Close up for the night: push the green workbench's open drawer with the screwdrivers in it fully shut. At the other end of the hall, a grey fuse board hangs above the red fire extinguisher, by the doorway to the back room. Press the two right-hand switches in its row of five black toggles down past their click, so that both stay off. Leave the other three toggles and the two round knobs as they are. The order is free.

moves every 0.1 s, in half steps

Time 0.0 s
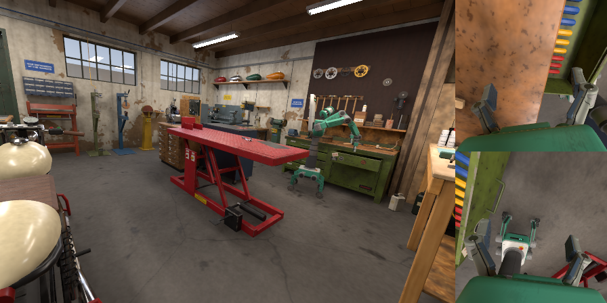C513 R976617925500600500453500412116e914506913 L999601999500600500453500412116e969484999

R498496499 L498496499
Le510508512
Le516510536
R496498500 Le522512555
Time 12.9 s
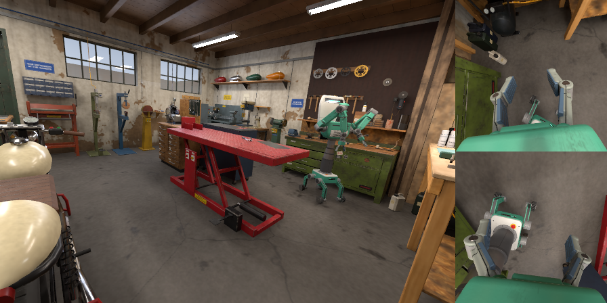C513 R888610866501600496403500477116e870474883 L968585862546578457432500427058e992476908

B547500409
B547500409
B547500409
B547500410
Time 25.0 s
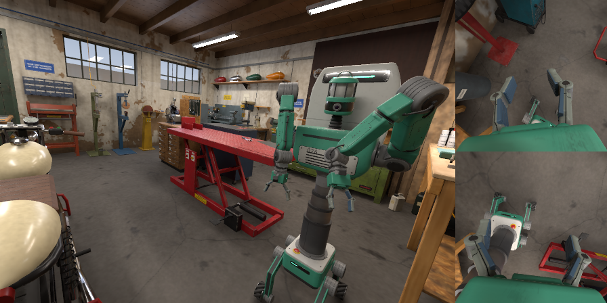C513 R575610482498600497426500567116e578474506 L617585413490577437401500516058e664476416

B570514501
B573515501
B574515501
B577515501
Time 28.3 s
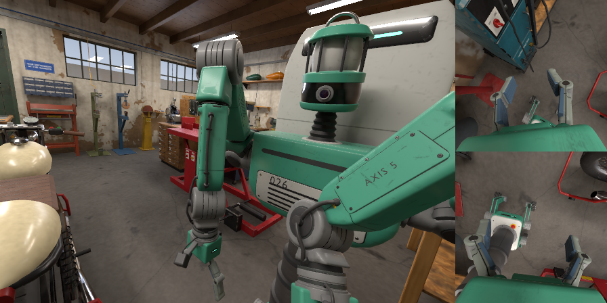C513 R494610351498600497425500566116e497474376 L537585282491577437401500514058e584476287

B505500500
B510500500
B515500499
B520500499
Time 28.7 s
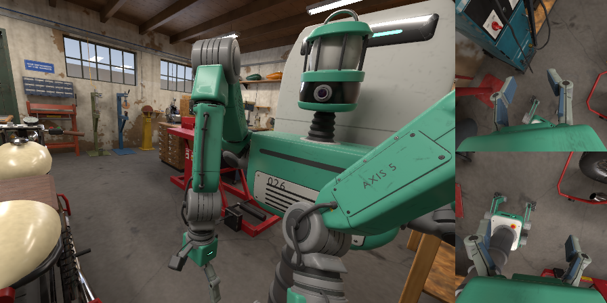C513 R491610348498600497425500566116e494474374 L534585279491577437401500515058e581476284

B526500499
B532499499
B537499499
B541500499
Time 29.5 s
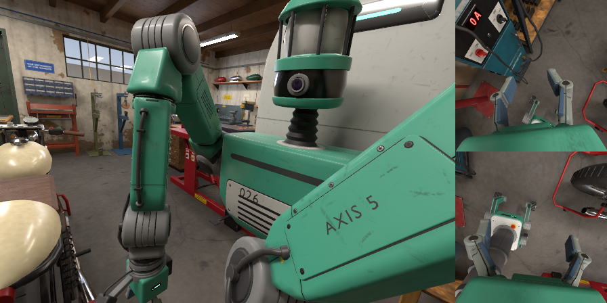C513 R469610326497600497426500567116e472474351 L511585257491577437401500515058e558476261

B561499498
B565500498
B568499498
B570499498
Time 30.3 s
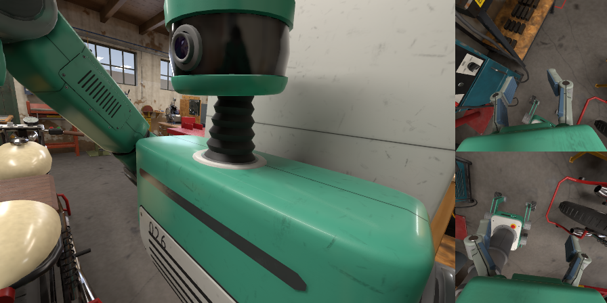C513 R426610284498600497427500568116e432474312 L467585214490577438401500517058e517476220

B580499497
B580499497
B580499498
B580499498
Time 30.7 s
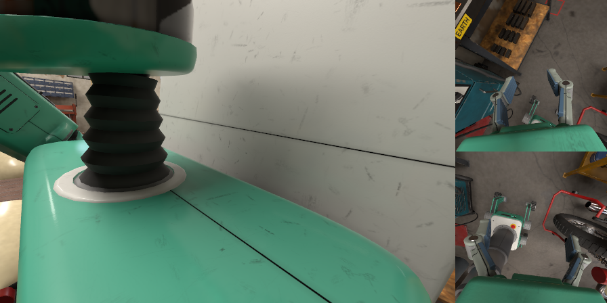C513 R405610264498600497427500569116e409474290 L446585195489577438402500517058e493476197

B580500497
B578499497
B577499497
B575499498
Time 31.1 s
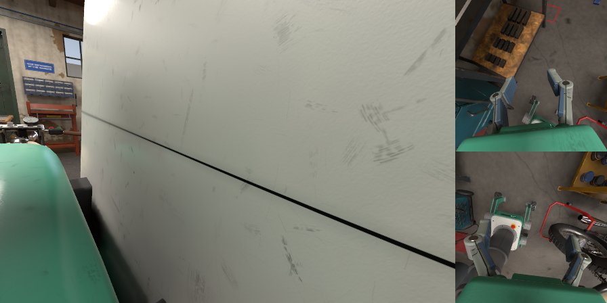C513 R379610240497600497428500569116e386474268 L420585170489577438402500518058e469476175

B573499498
B571499497
B568499497
B566500498
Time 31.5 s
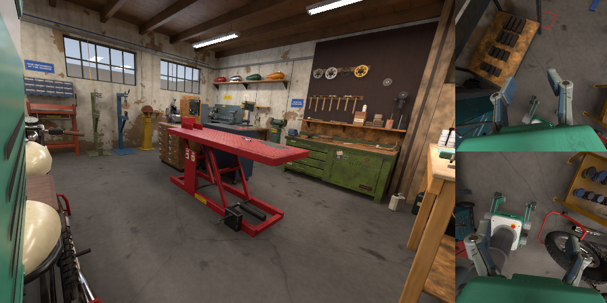C513 R360610223498600497428500570116e365474248 L400585152488577438402501519058e448476154

B562500498
B559500498
B555499498
B550499498
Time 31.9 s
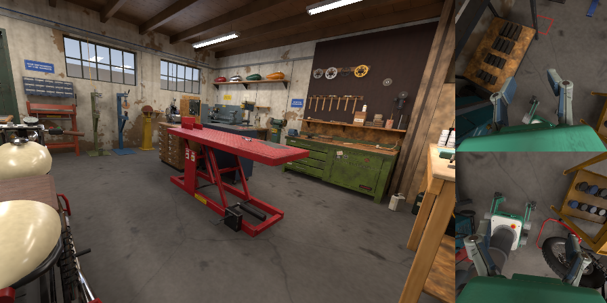C513 R341610204498600498429500570116e347474231 L380585134488578438402500519058e429476137

B546499498
B541500499
B537500499
B532500499
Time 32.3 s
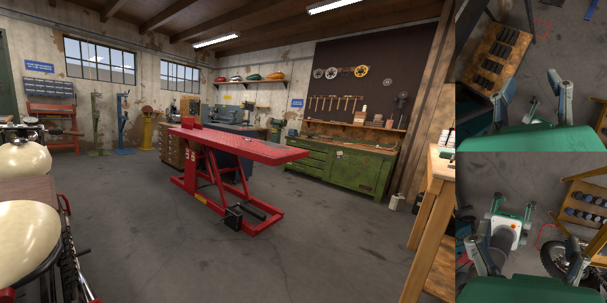C513 R329610193498600497429500570116e334474220 L368585123488577438402501520058e416476126

B527500499
B521500499
B516500499
B511500500
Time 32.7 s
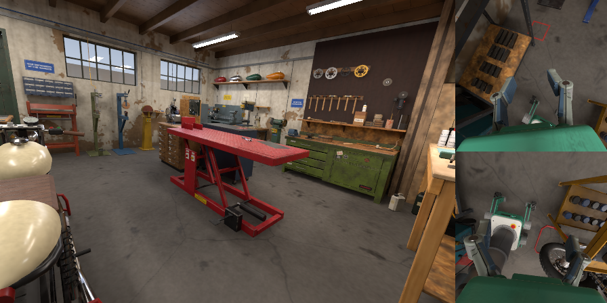C513 R323610188498600498429500571116e328474213 L362585117488578438402501520058e409476119

hold
B503500500
B505500500
B510500500
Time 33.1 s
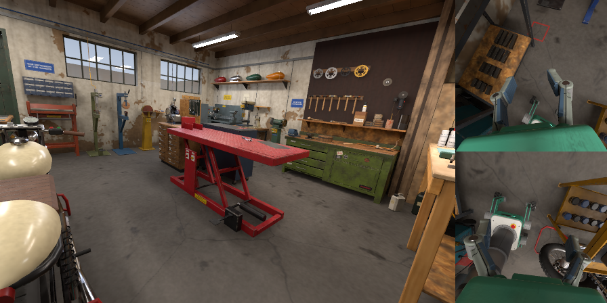C513 R322610187497600497429500571116e326474212 L361585116488577438402500520058e408476118

B516500500
B521500500
B526500500
B531500500
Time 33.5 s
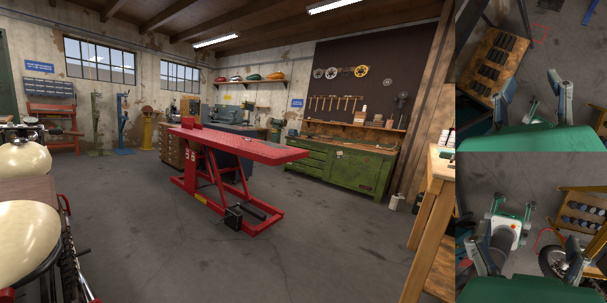C513 R315610180497600497429500571116e320474206 L354585110488577438402500520058e402476112

B537500500
B542501500
B546501500
B549501500
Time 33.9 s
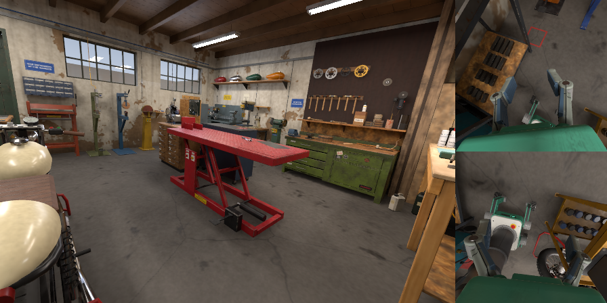C513 R304610170497600497429500571116e308474195 L343585099488577438402500520058e390476101

B554500501
B557501501
B562501500
B565501500
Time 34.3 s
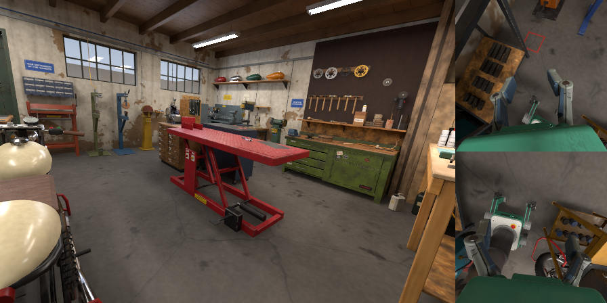C513 R288610154497600497429500570116e292474179 L327585083488577438402500520058e374476084

B568501500
B570501500
B573501500
B575500500
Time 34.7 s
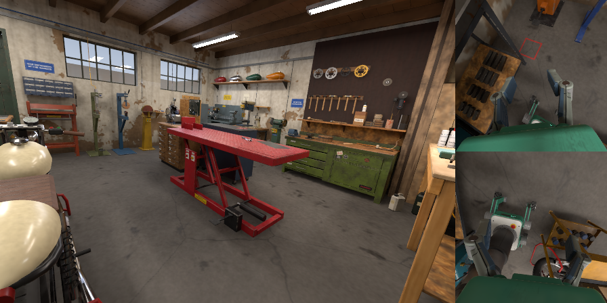C513 R265610131497600497429500570116e272474159 L304585060488577438402500520058e354476064

B576501500
B578501500
B579501501
B580501501
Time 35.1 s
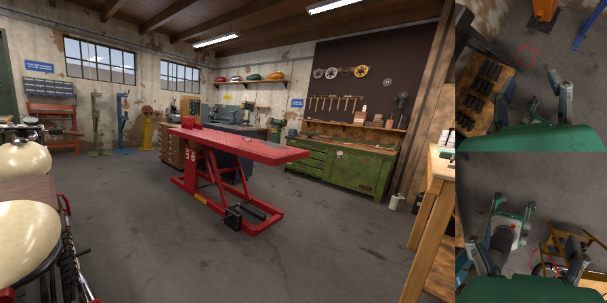C513 R242610109497600497429500570116e249474137 L281585038488577438402500520058e331476042

B580501500
B580501500
B579501500
B579501500
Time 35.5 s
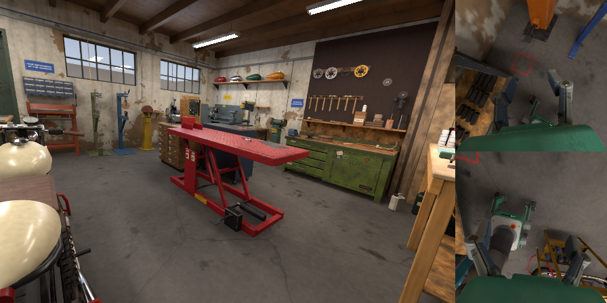C513 R218610086497600497429500570116e226474114 L258585015488577438402500520058e308476019

B577501500
B576501501
B575501501
B573501500
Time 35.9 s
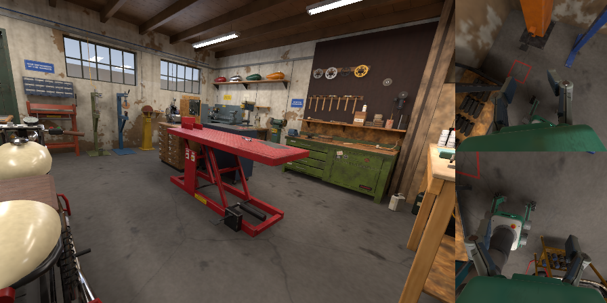C513 R196610064497600497429500570116e203474091 L236585000488577438402500520058e286476000

B570501500
B567501500
B564500500
B561500500
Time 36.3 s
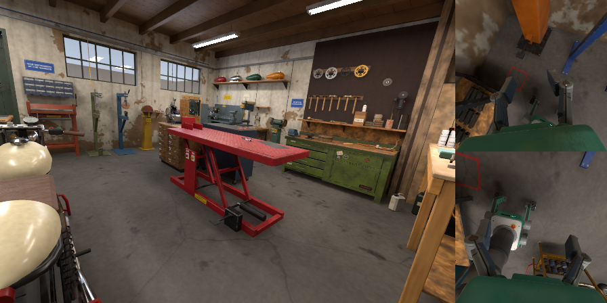C513 R177610045497600498429500570116e184474072 L216585000488578438402500520058e266476000

B557501500
B553501500
B549501500
B545501500
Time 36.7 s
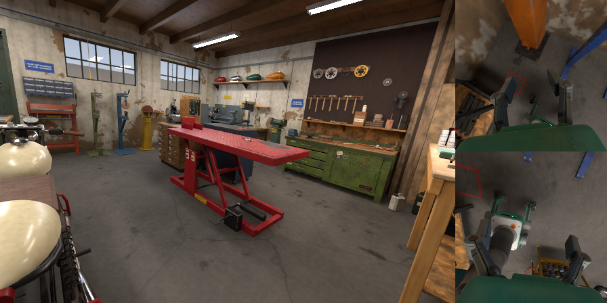C513 R162610030498600497429500570116e168474056 L201585000488577438402501520058e250476000

B540501500
B535500500
B531500501
B526500501
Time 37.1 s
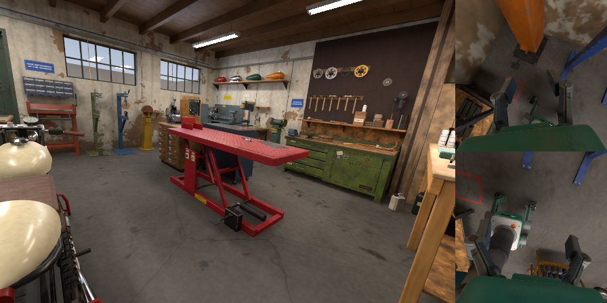C513 R152610020498600497429500570116e157474046 L191585000488577438402501519058e239476000

B520500500
B515500500
B510500500
hold
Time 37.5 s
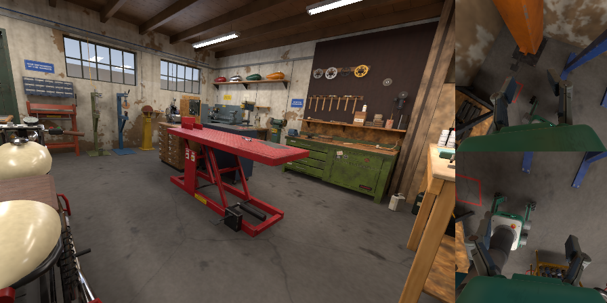C513 R148610016498600498429500570116e152474041 L187585000488578438402501519058e234476000

hold
hold
hold
hold
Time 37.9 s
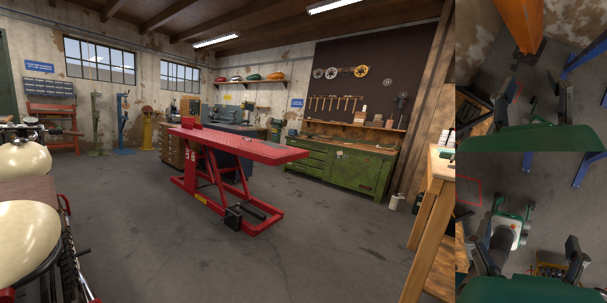C513 R148610016497600497429500570116e152474041 L187585000488577438402500519058e234476000

hold
B500498500
B500495500
B499490500
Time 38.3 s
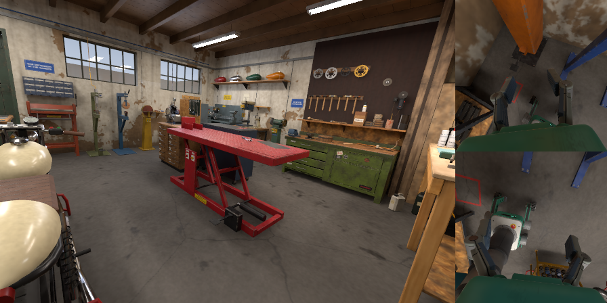C513 R147610016497600498429500570116e151474041 L187585000488578438402500519058e234476000

B499485500
B499479500
B498475501
B498470501
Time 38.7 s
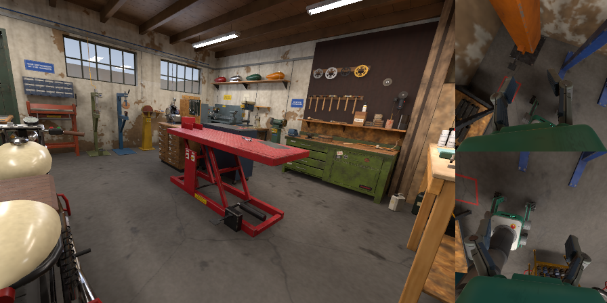C513 R141610023497600498429500570116e146474048 L181585000488578438402500519058e228476000

B498466500
B497462500
B496458501
B497454501
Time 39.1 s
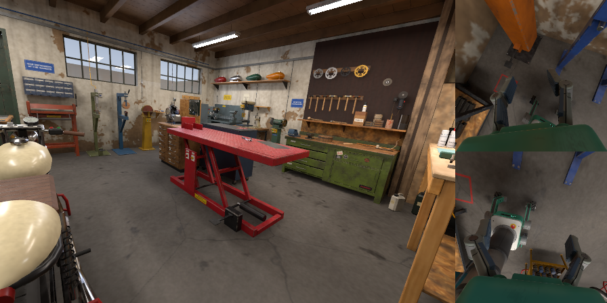C513 R133610034497600498429500570116e136474059 L172585000488578438402500519058e219476000

B497449501
B496446501
B495442501
B496439500
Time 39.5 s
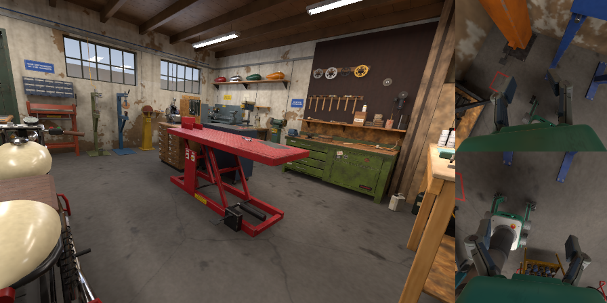C513 R117610053497600497428500570116e123474076 L157585000488578438402500519058e205476000

B496435500
B495433501
B495431501
B495429501
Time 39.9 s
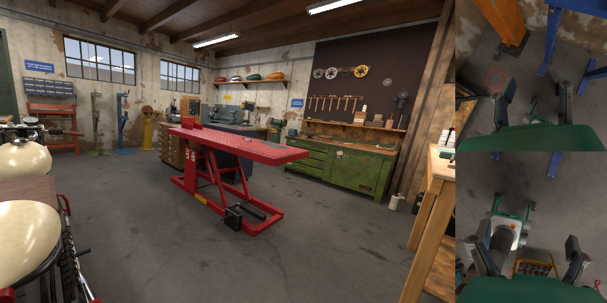C513 R101610071497600497428500570116e105474096 L141585001488577438402500519058e188476003

B495427501
B494424501
B494422501
B494421501
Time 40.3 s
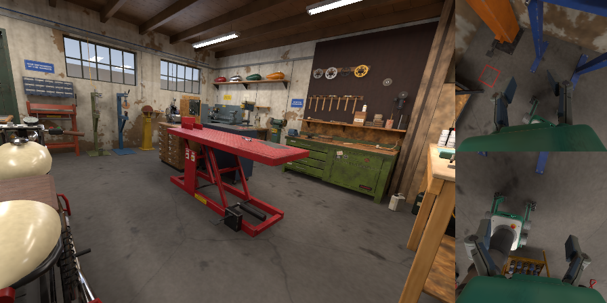C513 R079610097497600497428500569116e085474120 L119585027489577438402500519058e168476027

B494421501
B494420501
B495420501
B495419501
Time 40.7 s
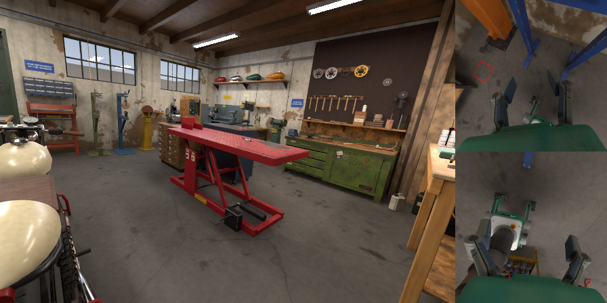C513 R058610122497600497428500569116e064474144 L098585052489577438402500518058e148476051

B494420501
B494420501
B494421501
B494422501
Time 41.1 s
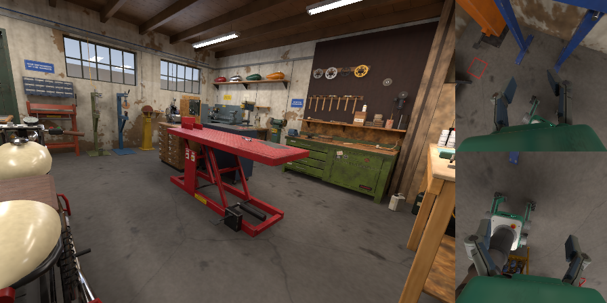C513 R039610144497600497428500569116e043474169 L080585074489577438402500518058e127476076

B494425501
B495426501
B495428501
B495430501
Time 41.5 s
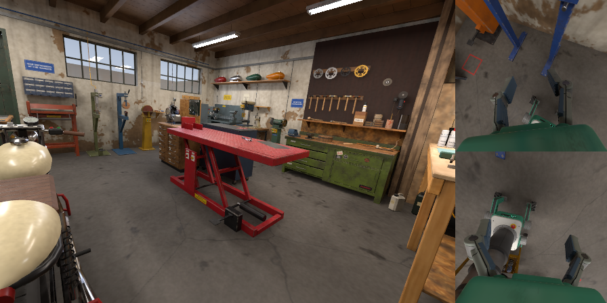C513 R019610167498600497427500569116e023474192 L060585097489577438402500518058e107476100

B495433501
B496435501
B496439501
B496442500
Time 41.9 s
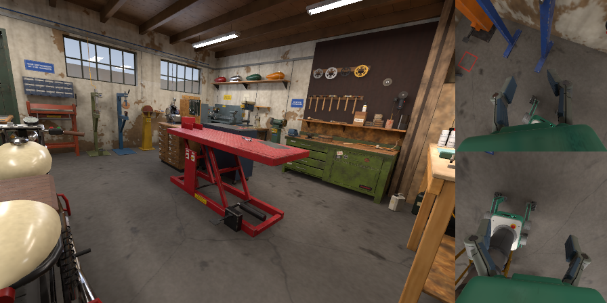C513 R000610189498600497427500569116e006474212 L041585119490577438402501517058e090476120

B496445500
B496449501
B496453501
B497457500
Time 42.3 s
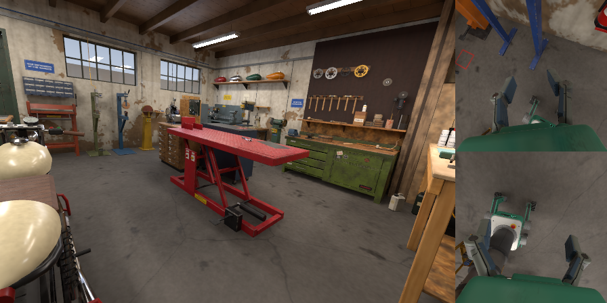C513 R000610203498600497427500568116e000474228 L029585133490577437401501517058e076476136

B497461500
B498465501
B498470501
B498475500
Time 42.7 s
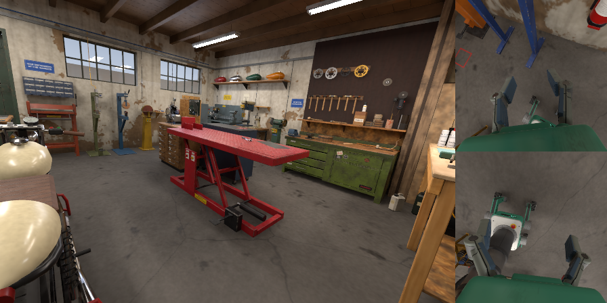C513 R000610215498600497427500568116e000474239 L018585145490577437401501517058e066476147

B498480500
B499484500
B499489500
B500493500
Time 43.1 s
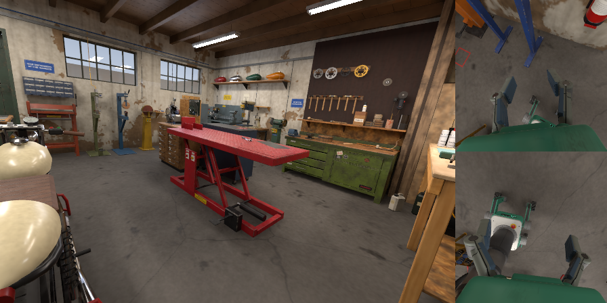C513 R000610219498600497427500568116e000474244 L015585150490577438401501517058e062476152

B501497500
B506496500
B513493500
B521488500
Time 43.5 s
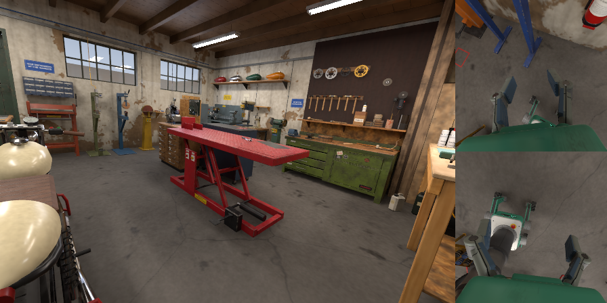C513 R000610218497600497427500568116e000474244 L013585149489577438401500517058e059476152

B528483500
B535478500
B542475500
B548472500
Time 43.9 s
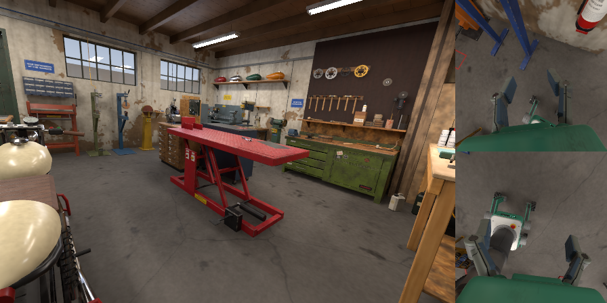C513 R000610215497600497427500568116e000474240 L000585145489577438402500517058e043476148

B552469500
B556467499
B560465499
B563463499
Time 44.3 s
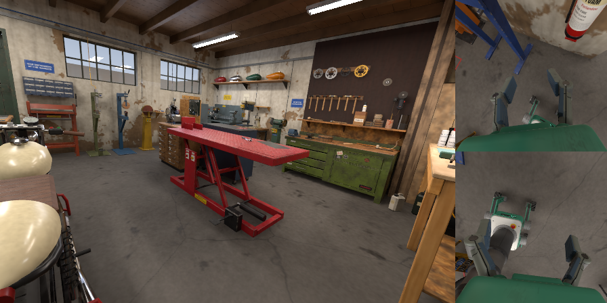C513 R000610207497600497427500569116e000474233 L000585138489577438402500517058e018476142

B564462500
B564462500
B564462500
B564462499
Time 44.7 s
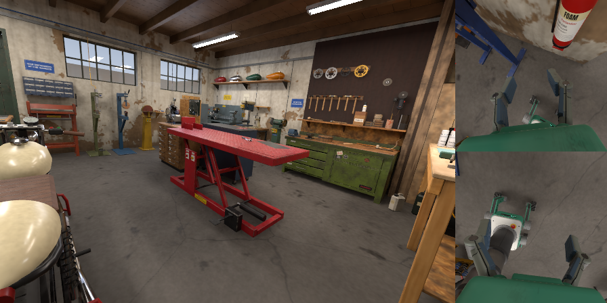C513 R000610201498600497427500569116e000474226 L000585131489577438402500517058e000476134

B561464499
B558466499
B554468500
B549471500
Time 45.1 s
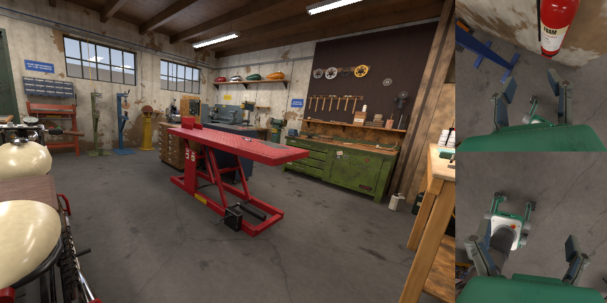C513 R000610193498600497427500569116e000474219 L000585123489577438402501517058e000476127

B543474500
B538477499
B531481500
B524486500
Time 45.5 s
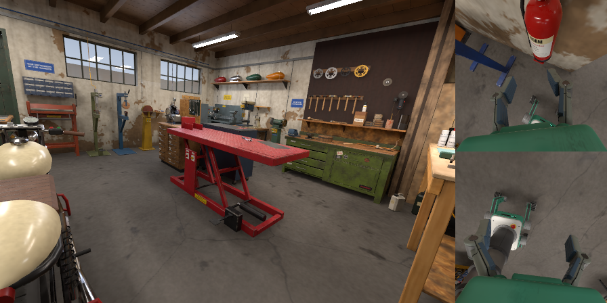C513 R000610189498600497427500569116e000474215 L000585119490577438402501518058e000476122

B516491500
B508495500
hold
hold
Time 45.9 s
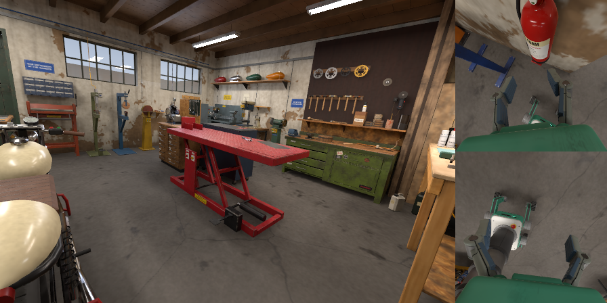C513 R000610188498600497427500569116e000474213 L000585118489577438402501518058e000476121

hold
hold
hold
hold
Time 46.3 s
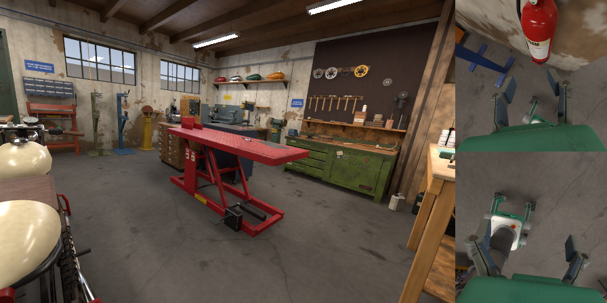C513 R000610188498600497427500569116e000474213 L000585118489577438402500518058e000476121

L500492500
L492462493495504504500
L483428488489510506500
L480400483486514508500e561458514
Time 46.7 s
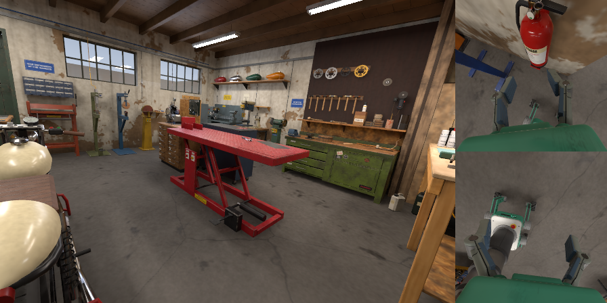C513 R000610188498600497427500569116e000474213 L000576116484574435402499522058e000472123

L476390478484514509500e568460511
L472386476484514509500e570464513
L472384476483516508500e566470515
L474384479482516509500e565474513
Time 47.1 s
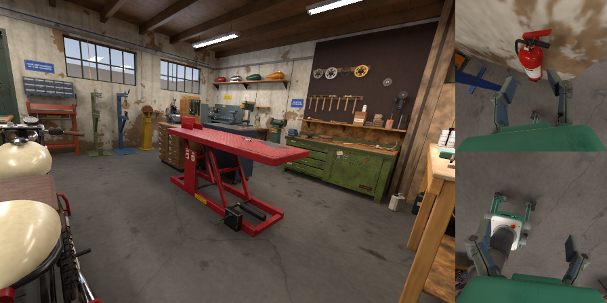C513 R000610188498600497427500569116e000474213 L000556112474567430405496531058e000464126

L474384479482516509500e562482506
L474386479482516509500e556498481
L472384476483516510500e553506470
L472386476484514509500e545516461
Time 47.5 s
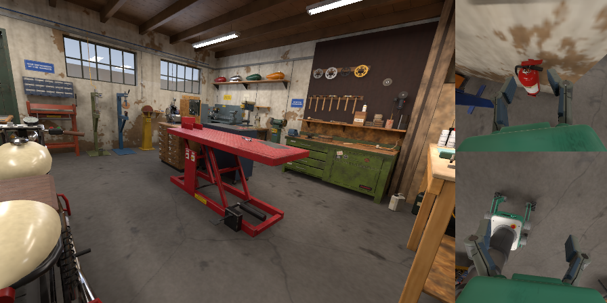C513 R000610188498600497427500569116e000474213 L000530106461555426410494544058e000463124

L473384478484514509500e537516467
L473384481482516509500e531522461
L474384479482516509500e527516472
L473386478483516510500e522508486
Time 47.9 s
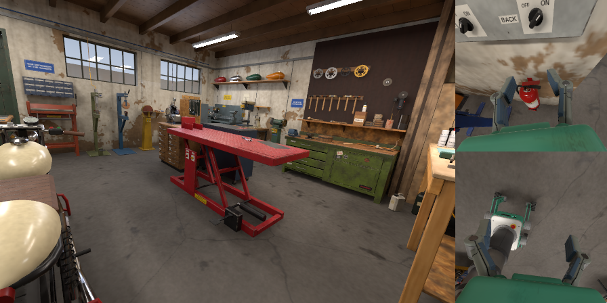C513 R000610188497600497427500569116e000474213 L000507101450544425416495554058e000466117

L472382479483516510500e518502494
L471384482483516510500e510514480
L470386480483516510500e503518478
L470388477483516510500e500510487
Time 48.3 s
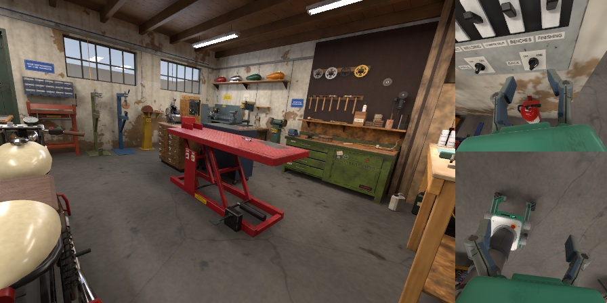C513 R000610188497600497427500569116e000474213 L000484096439532427423496563058e000468114

L472386479482516509500e499502496
L474392482484514509500e494500499
L475404484486512508500e492502499
L478424487488510507500
